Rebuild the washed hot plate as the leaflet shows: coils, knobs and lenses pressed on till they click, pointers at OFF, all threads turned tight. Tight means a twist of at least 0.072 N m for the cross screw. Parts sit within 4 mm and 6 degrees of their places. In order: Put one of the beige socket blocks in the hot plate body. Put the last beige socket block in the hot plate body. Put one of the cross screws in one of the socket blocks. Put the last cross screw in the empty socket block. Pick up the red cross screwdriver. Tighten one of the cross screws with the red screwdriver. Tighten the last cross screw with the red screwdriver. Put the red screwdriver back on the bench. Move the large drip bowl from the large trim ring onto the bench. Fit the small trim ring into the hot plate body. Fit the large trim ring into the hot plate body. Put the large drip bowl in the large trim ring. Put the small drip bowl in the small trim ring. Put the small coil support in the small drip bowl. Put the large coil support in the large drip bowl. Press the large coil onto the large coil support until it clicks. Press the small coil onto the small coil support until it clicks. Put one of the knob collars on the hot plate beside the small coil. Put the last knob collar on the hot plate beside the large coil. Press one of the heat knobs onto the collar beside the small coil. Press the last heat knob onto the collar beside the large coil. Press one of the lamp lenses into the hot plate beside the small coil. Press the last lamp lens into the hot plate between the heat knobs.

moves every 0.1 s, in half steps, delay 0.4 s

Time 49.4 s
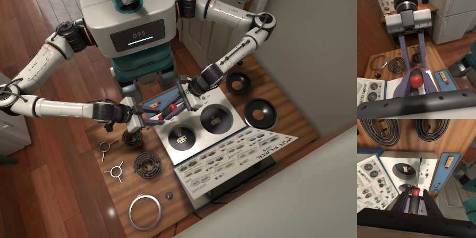C568 R481707335562575524463500593045e364651328 L486704337435571475464500593033e582657409

R427526473461454537500e519470494 L602488525516494468500
R422526470463452539500e520468496 L606488528516494468500
R424526469470452539500e522470495 L608492528516494468500
R429524472474454538500 L608496528516494468500e502472518
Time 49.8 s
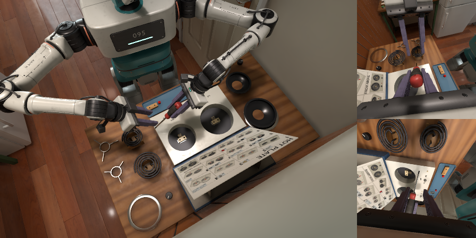C568 R473705332552583521452508587045e363648329 L495704339445581479461498592033e582652410

R444516477481460533500 L608500526516492468500
R464508487487470525500 L606506526515492466500
R482504494494482518500 L591518523513494466500
R495502497 L567530516510494471500
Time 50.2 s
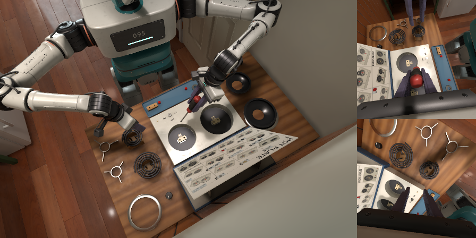C568 R456711326521597509422511561045e367642328 L517701345467594487457497590032e583646415

L539534510508496480500
L513530505
L502520502
L500510500
